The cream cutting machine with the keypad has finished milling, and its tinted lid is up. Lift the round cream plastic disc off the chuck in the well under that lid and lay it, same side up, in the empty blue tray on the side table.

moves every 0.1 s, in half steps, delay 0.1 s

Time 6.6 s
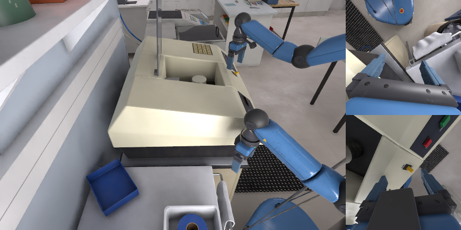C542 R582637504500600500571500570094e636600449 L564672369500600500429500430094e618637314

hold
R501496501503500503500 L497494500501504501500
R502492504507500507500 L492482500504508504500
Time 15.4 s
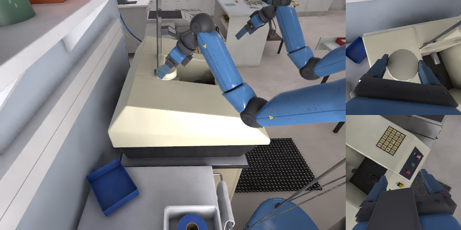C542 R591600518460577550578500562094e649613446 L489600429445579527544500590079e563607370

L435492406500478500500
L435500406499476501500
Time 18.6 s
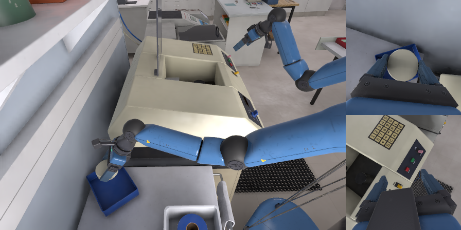C542 R591617519460577550578500562094e649628445 L430663358439579491485500599079e543618341

R501538499e500542500 L500538500e500542500
R501542501e500542500 L500540500e500542500
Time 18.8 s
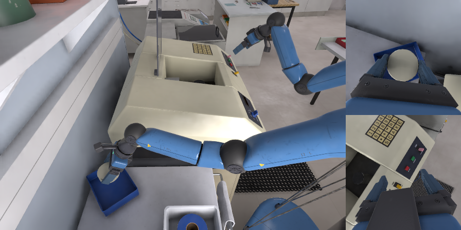C542 R591622518460577550578500562094e649632445 L430668358439579491485500599079e543623341

R501540501e500542500 L500538500e500542500
R500534500e497538503 L500532500e500542500
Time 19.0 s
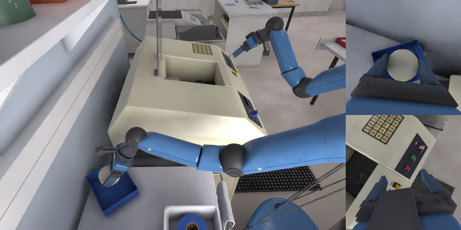C542 R591626519460577550578500562094e649637445 L430672358439579491485500599079e543628341

R501522499e496530504 L500520500e500536500
L501508499
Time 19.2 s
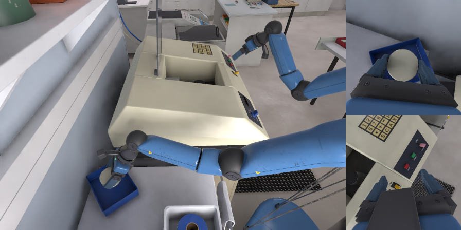C542 R591630518460577550578500562094e649641445 L430676358439579491485500599079e543632341

hold
L503498500
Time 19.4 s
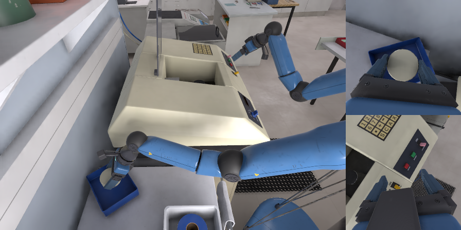C542 R591630519460577550578500562094e648643446 L430676358439579491485500599079e543635341

hold
hold
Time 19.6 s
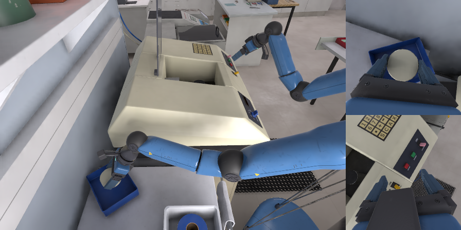C542 R591630518460577550578500562094e649643446 L430676358439579491485500599079e543634341

L500508500
L497520500
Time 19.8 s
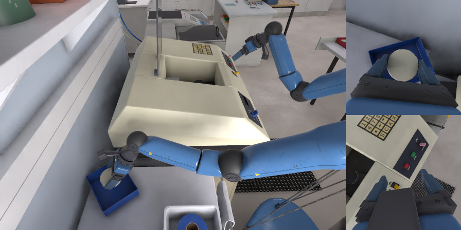C542 R591630518460577550578500562094e649643446 L430676358439579491485500599079e543634341

L494532500
L492542500
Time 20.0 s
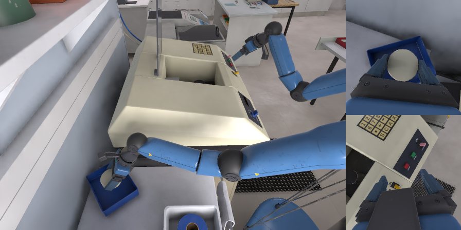C542 R591630518460577550578500562094e649643446 L430679358439579491485500599079e543634341

L492544500
L494540500
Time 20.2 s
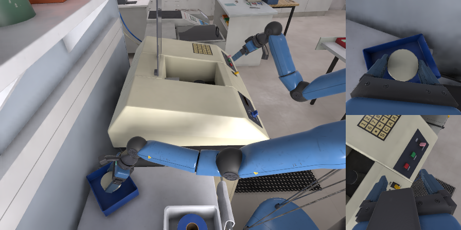C542 R591630518460577550578500562094e649643446 L429685358439579491485500599079e541633341

L499534501
L499526501
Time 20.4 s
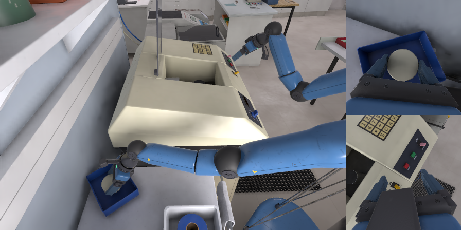C542 R591630518460577550578500562094e649643446 L428689358439579491485500599079e540631342

L500516500
L501510499
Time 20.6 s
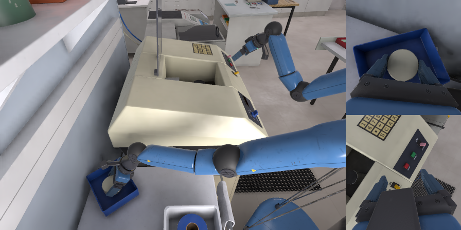C542 R591630518460577550578500562094e649643446 L428692358439579491485500599079e539629342

hold
hold
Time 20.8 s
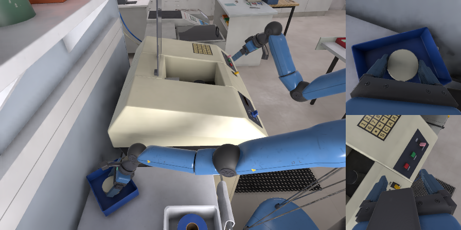C542 R591630518460577550578500562094e649643446 L428692358439579491485500599079e539629342

hold
L500502500500500500511
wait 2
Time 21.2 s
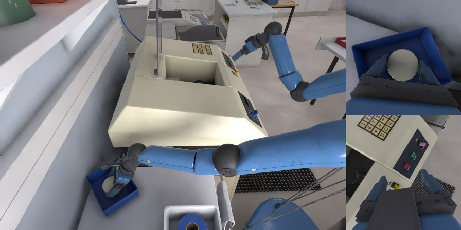C542 R591630518460577550578500562094e649643446 L428692358439579491485500599079e539629342

hold
hold
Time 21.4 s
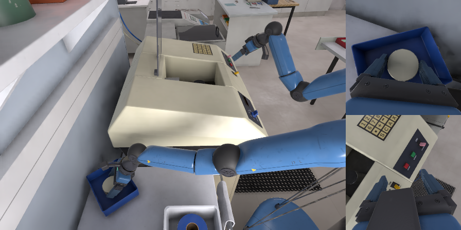C542 R591630518460577550578500562094e649643446 L428693358439579491485500599090e539629342

hold
L500496500
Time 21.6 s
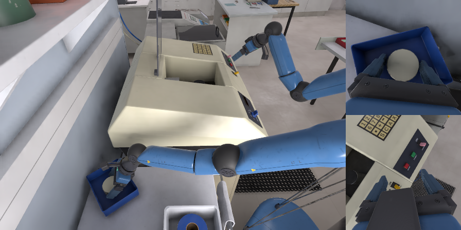C542 R591630518460577550578500562094e649643446 L428693358439579491485500599090e539629342

L501488501
L503476500
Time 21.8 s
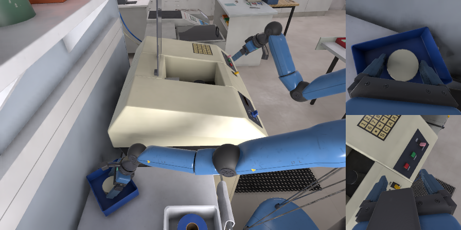C542 R591630518460577550578500562094e649643446 L428692358439579491485500599090e539629342

L506458500
L510440501
